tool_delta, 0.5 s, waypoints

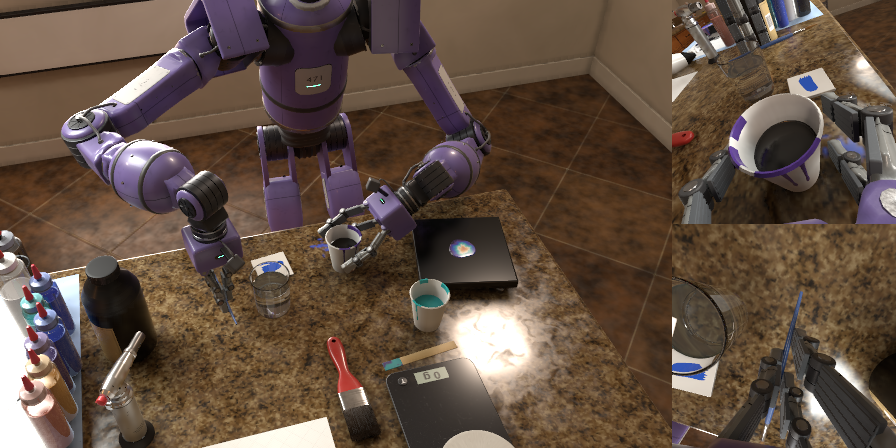R -249 974 874, 0 100 0, -89 0 -46, 6. L -18 996 1004, -81 47 -37, -36 11 93, 92. Camera 1042, -2 67 74, 100 3 0

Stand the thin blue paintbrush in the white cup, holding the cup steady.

R502489469503505498494 L502502493500500500503
